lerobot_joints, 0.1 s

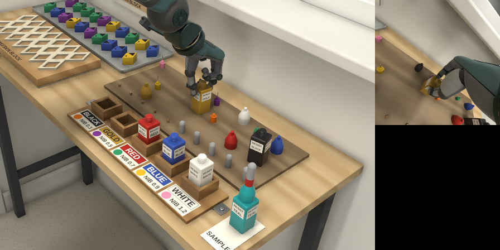R joints -6 67 76 0 4, 739 94 69, 0 4 -100, 100 6 0, 16, tips 14 25 125, 15 68 126, 7 44 71. Torso joints 757. Camera 208 -632 606, 46 67 -58, 84 -53 6
{"j1.pos": -6.4, "j2.pos": 67.4, "j3.pos": 75.6, "j4.pos": -0.1, "j5.pos": 3.9, "grip.pos": 16, "thumb_x.pos": 14.4, "thumb_y.pos": 25.5, "thumb_z.pos": 124.9, "index_x.pos": 14.6, "index_y.pos": 68.4, "index_z.pos": 125.5, "middle_x.pos": 6.7, "middle_y.pos": 43.5, "middle_z.pos": 71.0, "t1.pos": 757.3}

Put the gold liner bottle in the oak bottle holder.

{"j1.pos": -6.4, "j2.pos": 64.9, "j3.pos": 80.2, "j4.pos": -2.4, "j5.pos": 8.5, "grip.pos": 1, "thumb_x.pos": 15.4, "thumb_y.pos": 30.3, "thumb_z.pos": 124.2, "index_x.pos": 15.1, "index_y.pos": 63.6, "index_z.pos": 124.7, "middle_x.pos": 6.6, "middle_y.pos": 43.5, "middle_z.pos": 71.2, "t1.pos": 757.3}
